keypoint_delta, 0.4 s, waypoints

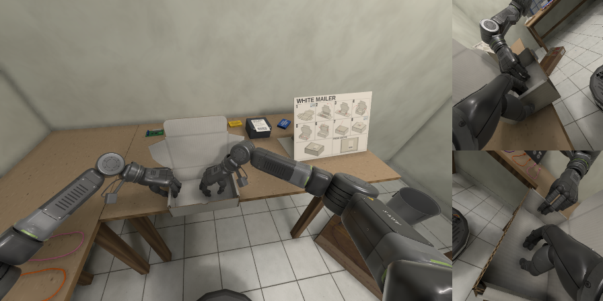R -40 553 368, 1 100 1, -99 1 -11, 25, tips 14 27 124, 23 66 124, 6 68 125, -10 41 65, -21 40 58. L -193 524 340, 21 98 6, -96 21 -17, 5, tips 16 -36 124, 23 -56 124, 6 -56 124, -10 -43 56, -22 -42 51. Base. Head -10 38. Camera 1350, 1 67 74, 100 -1 0

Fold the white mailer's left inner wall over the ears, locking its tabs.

R502510498505499499496500498t501498501i501502501m500500501r500500500l500500500 L502517501504499496494501495t501483494i499505498m499505497r500501500l500500500 B500500500 E500500
